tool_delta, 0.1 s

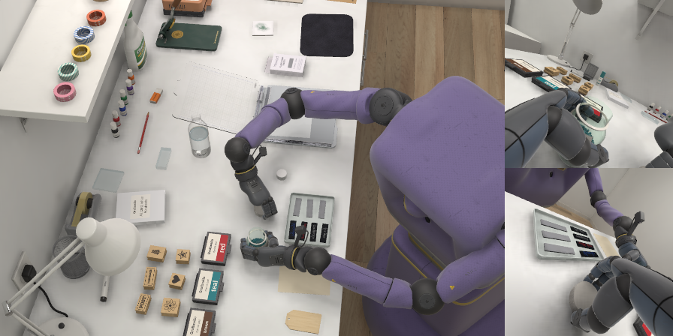R -47 1715 1181, 0 100 0, 52 0 -86, 42, tips 17 10 106, 26 68 106, 7 68 106. L -68 1691 1058, -42 39 82, 89 0 46, 51, tips 17 -5 106, 26 -72 107, 7 -72 107. Camera 1729, -4 79 61, 100 5 0

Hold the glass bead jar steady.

R499500496500500500486t502532492i500477493m500487497 L500500500t500502500i500504500m500499500
